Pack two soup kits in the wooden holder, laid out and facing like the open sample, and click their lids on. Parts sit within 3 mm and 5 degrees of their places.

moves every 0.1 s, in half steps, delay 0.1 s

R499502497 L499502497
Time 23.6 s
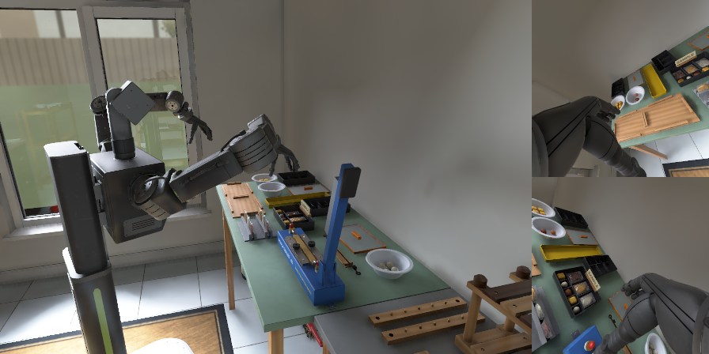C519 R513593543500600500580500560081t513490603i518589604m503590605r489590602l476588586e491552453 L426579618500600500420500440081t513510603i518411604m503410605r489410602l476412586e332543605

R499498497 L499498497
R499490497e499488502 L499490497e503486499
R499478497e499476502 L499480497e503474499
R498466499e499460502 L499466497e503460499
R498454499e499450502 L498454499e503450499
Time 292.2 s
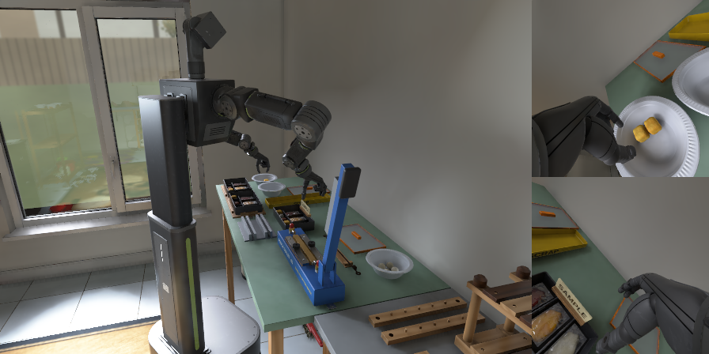C519 R546627569500600500591500542074t513496605i520583606m506583605r491534555l482533550e528540497 L493644705500600500406500466021t512484605i512438606m505463563r492466556l482467551e400570689

hold
R496500501 L496500499
R496500499
hold
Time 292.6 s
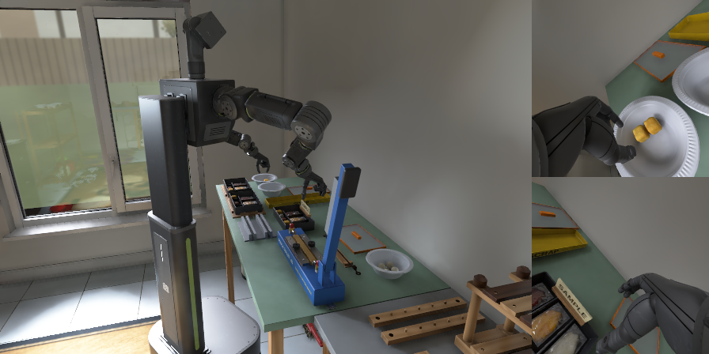C519 R545627569500600500591500542074t513496605i520583606m506583605r491534555l482533550e528540497 L493644705500600500406500466021t512484605i512438606m505463563r492466556l482467551e400570689

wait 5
L494502498
hold
hold
L501508498
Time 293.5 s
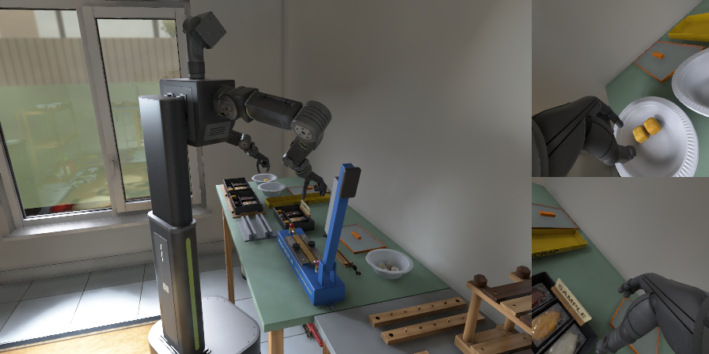C519 R546627569500600500591500542074t513496605i520583606m506583605r491534555l482533550e528540497 L493644705500600500406500466021t512484605i512438606m505463563r492466556l482467551e400570689

L508518496500502500500
L516532495500504500500
L521542494500506500500
L516550495
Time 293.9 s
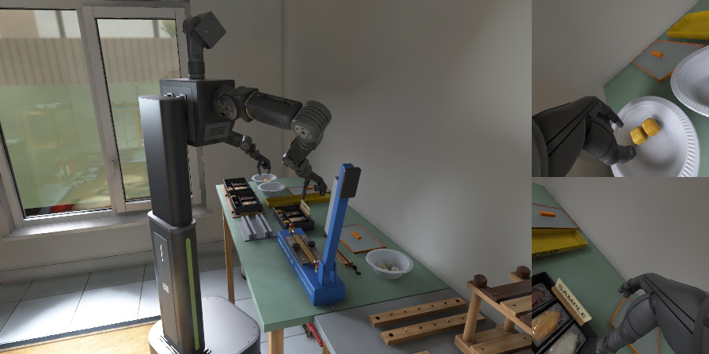C519 R546627569500600500591500542074t513496605i520583606m506583605r491534555l482533550e528540497 L495647705500600499405500467021t512484605i512438606m505463563r492466556l482467551e402571688

L508550494
L501544496
L497534497
hold
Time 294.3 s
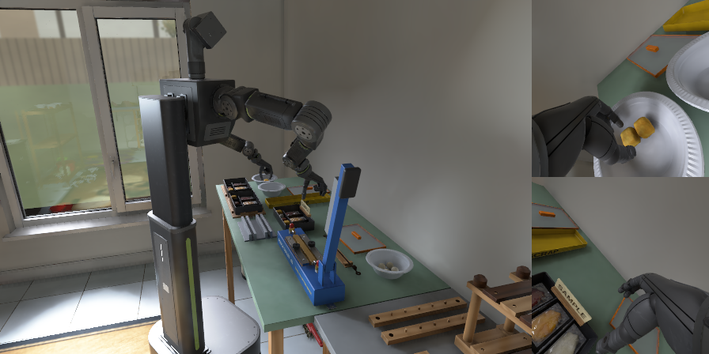C519 R546627569500600500591500542074t513496605i520583606m506583605r491534555l482533550e528540497 L497655704500600499405500469021t512484605i512438606m505463563r492466556l482467551e407574685

hold
hold
hold
Lt500496500i500504500
Lt500494500i500507500
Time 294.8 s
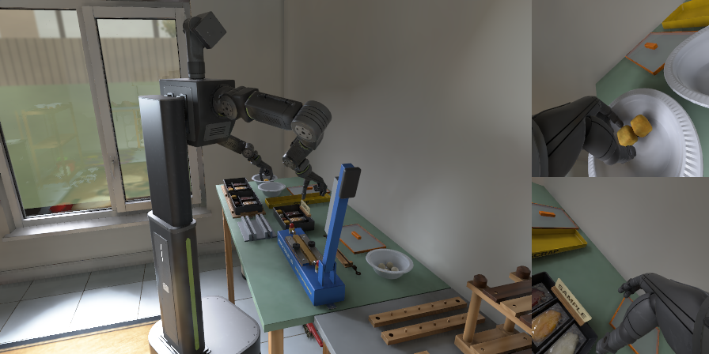C519 R546627569500600500591500542074t513496605i520583606m506583605r491534555l482533550e528540497 L498656704500600500405500469021t512484605i512438606m505463563r492466556l482467551e409575684

Lt500494500
Lt500495500i500507500
Lt500495500
Lt500496499i501505499m500500499r500500499l500500499
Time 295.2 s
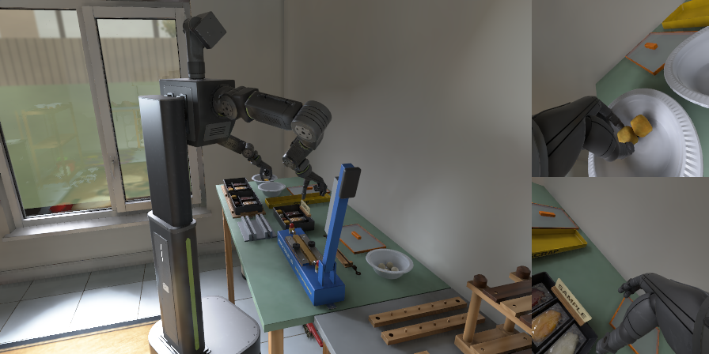C519 R546627569500600500591500542074t513496605i520583606m506583605r491534555l482533550e528540497 L498656704500600500405500469012t513479605i512444606m505463563r492466556l482467551e409575684

Li501505498m500500498r500500498l500500498
Lm500500497
Lr500500498l501500498
Li500503499m500500498r500500498
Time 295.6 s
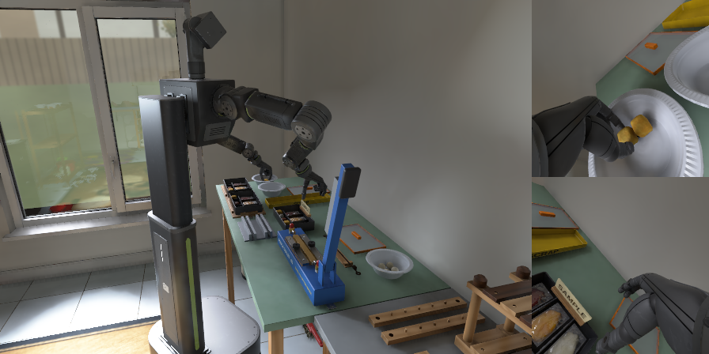C519 R546627569500600500591500542074t513496605i520583606m506583605r491534555l482533550e528540497 L497656704500600500405500469011t512478605i513446605m505463560r492466554l482467549e409575684

hold
hold
L494486498
L494466498
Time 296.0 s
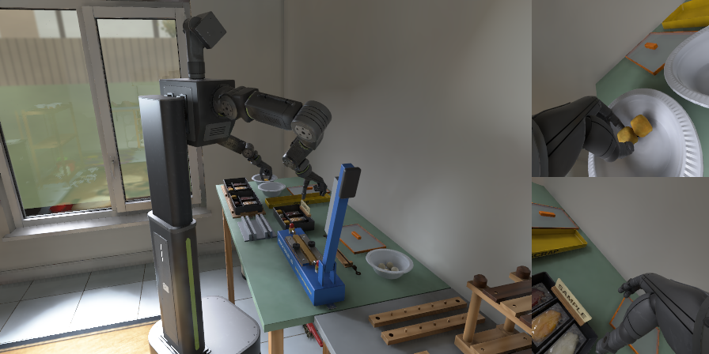C519 R546627569500600500591500542074t513496605i520583606m506583605r491534555l482533550e528540497 L498656704500600500405500469011t513478605i513446605m505463559r492466552l483467548e409575684

L491438497
L479418493
L451410484
L420414475500502500500e425456528
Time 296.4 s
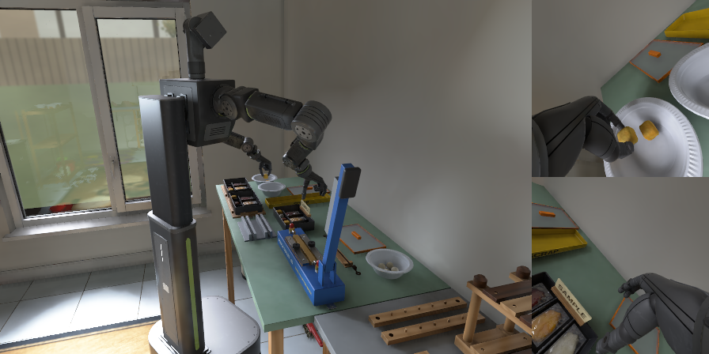C519 R546627569500600500591500542074t513496605i520583606m506583605r491534555l482533550e528540497 L496647704500600500405500469011t513478605i513446605m505463559r492466552l483467548e404572687

L391436468e406458522
L371458463e399462511
L360482460e397468499
L358494459498502499500
